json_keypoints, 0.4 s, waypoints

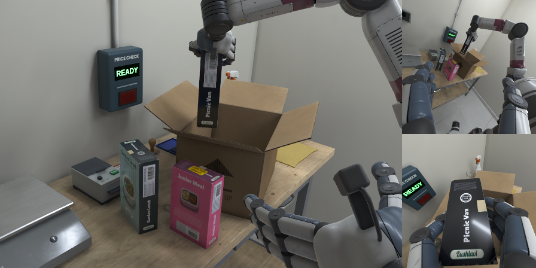R 467 -673 492, -13 -82 -56, -99 15 0, 56, tips 0 -40 145, 23 34 146, 0 34 146, -23 34 146. L 459 72 487, -1 -99 -11, -92 -3 40, 126, tips 0 76 145, 23 -74 147, 0 -74 147, -23 -74 147. Camera 651 402 708, -14 -91 -40, -99 13 7
{"right": {"points": [481.7, -574.9, 559.2, 504.3, -679.2, 492.5, 428.9, -667.5, 492.3], "thumb": [0.0, -39.7, 144.9], "index": [23.0, 34.1, 146.4], "middle": [0.0, 34.3, 146.4], "ring": [-23.0, 34.4, 146.4]}, "left": {"points": [460.8, 190.9, 500.2, 392.0, 69.4, 515.9, 526.1, 73.8, 458.0], "thumb": [0.0, 75.8, 144.9], "index": [23.0, -74.1, 146.5], "middle": [0.0, -74.1, 146.5], "ring": [-23.0, -74.1, 146.5]}}

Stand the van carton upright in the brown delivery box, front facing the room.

{"right": {"points": [456.2, -676.6, 461.2, 439.3, -779.7, 394.6, 384.3, -752.4, 394.6], "thumb": [0.0, -22.8, 141.9], "index": [23.0, 24.6, 144.7], "middle": [0.0, 24.8, 144.7], "ring": [-23.0, 25.6, 144.7]}, "left": {"points": [460.6, 191.3, 500.2, 391.7, 69.9, 515.9, 525.8, 74.2, 458.1]}}
